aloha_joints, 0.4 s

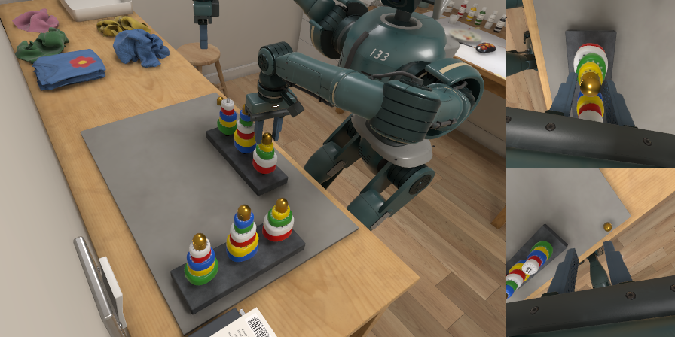R joints 134 52 -119 95 -64 95 53, 452 -299 255, 0 -1 -100, -27 -96 1, 35. L joints 114 26 -104 108 -70 81 167, 396 60 157, 0 0 -100, 100 -1 0, 35. Torso joints 318. Base. Camera 716 672 700, -31 -65 -69, -93 37 6
[1.989, 0.452, -1.814, 1.880, -1.224, 1.412, 2.918, 0.32, 2.339, 0.911, -2.085, 1.657, -1.122, 1.664, 0.923, 0.32, 0.318, 0.000, 0.000, 0.000]

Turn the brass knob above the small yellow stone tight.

[1.976, 0.455, -1.797, 1.880, -1.233, 1.425, 2.734, 0.00, 2.340, 0.910, -2.085, 1.656, -1.122, 1.665, 0.923, 0.32, 0.318, 0.000, 0.000, 0.000]
